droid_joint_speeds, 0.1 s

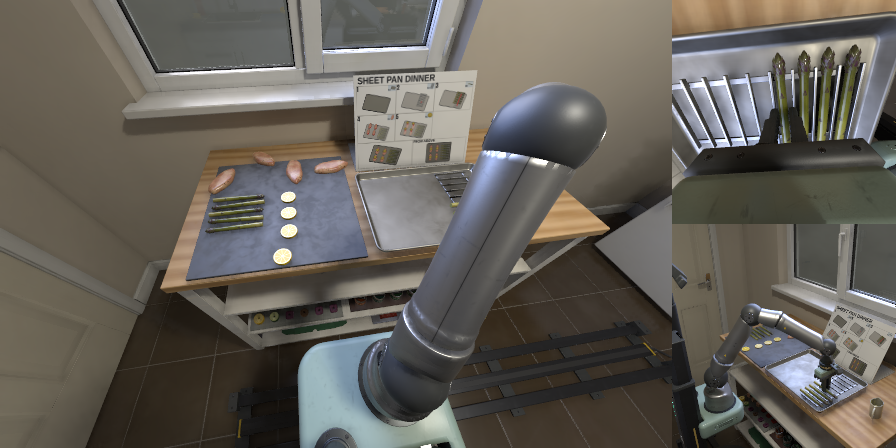R joints 32 26 -14 92 7 62 42, 434 -363 29, 0 0 -100, -100 0 0, 14. Torso joints 352. Base. Head -8 51. Camera 8 139 518, 63 -9 -77, -15 -99 0

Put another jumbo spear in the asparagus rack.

[0.00, 0.00, 0.00, 0.00, 0.00, 0.00, 0.00, 0.75, 0.000, 0.000, 0.000, 0.00, 0.00, 0.00]
